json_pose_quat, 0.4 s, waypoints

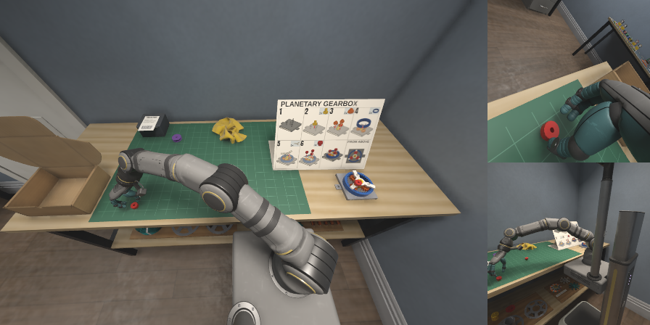R 281 565 49, 0 0 -100, -32 95 0, 33, tips 12 16 104, 20 62 105, 5 62 105. Base. Camera 14 157 615, 61 -2 -79, -4 -100 0
{"arm": {"position": [0.281, 0.565, 0.049], "rotation": [0.001, 0.164, -0.986, 0.001], "gripper": 0.033, "thumb": [0.012, 0.016, 0.104], "index": [0.020, 0.062, 0.105], "middle": [0.005, 0.062, 0.105]}, "base": [0.000, 0.000, 0.000]}

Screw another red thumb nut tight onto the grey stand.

{"arm": {"position": [0.281, 0.569, 0.020], "gripper": 0.026, "thumb": [0.012, 0.021, 0.104], "index": [0.020, 0.058, 0.105], "middle": [0.005, 0.058, 0.105]}}
